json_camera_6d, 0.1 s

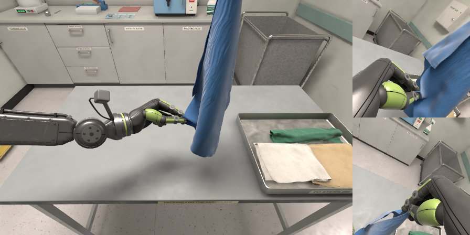R 98 -266 252, -10 70 71, 16 -69 70, 0, tips 15 56 119, 24 47 125, 5 38 120, -10 43 56, -22 42 51. L 15 3 457, 96 27 2, -17 69 -70, 0, tips 16 -43 124, 22 -50 126, 6 -45 124, -10 -43 56, -22 -42 51. Base. Head 0 44. Camera 1343, 0 -72 -70
{"right": {"position": [0.098, -0.266, 0.252], "rotation": [-0.983, -0.179, 0.042, 0.156, -0.694, 0.703], "gripper": 0.000, "thumb": [0.015, 0.056, 0.119], "index": [0.024, 0.047, 0.125], "middle": [0.005, 0.038, 0.120], "ring": [-0.010, 0.043, 0.056], "little": [-0.022, 0.042, 0.051]}, "left": {"position": [0.015, 0.003, 0.457], "rotation": [0.202, -0.676, -0.709, -0.174, 0.688, -0.705], "gripper": 0.000, "thumb": [0.016, -0.043, 0.124], "index": [0.022, -0.050, 0.126], "middle": [0.006, -0.045, 0.124], "ring": [-0.010, -0.043, 0.056], "little": [-0.022, -0.042, 0.051]}, "base": [0.000, 0.000, 0.000], "head": [0.000, 0.769]}

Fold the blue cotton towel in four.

{"right": {"position": [0.098, -0.266, 0.252], "rotation": [-0.983, -0.179, 0.042, 0.156, -0.694, 0.703], "gripper": 0.000, "thumb": [0.018, 0.069, 0.112], "index": [0.020, 0.037, 0.119], "middle": [0.004, 0.034, 0.117], "ring": [-0.010, 0.044, 0.056], "little": [-0.022, 0.042, 0.051]}, "left": {"position": [0.015, 0.003, 0.457], "rotation": [0.202, -0.675, -0.709, -0.173, 0.688, -0.704], "gripper": 0.000, "thumb": [0.018, -0.072, 0.110], "index": [0.019, -0.035, 0.119], "middle": [0.004, -0.033, 0.116], "ring": [-0.011, -0.044, 0.055], "little": [-0.021, -0.041, 0.051]}, "base": [0.000, 0.000, 0.000], "head": [0.000, 0.770]}
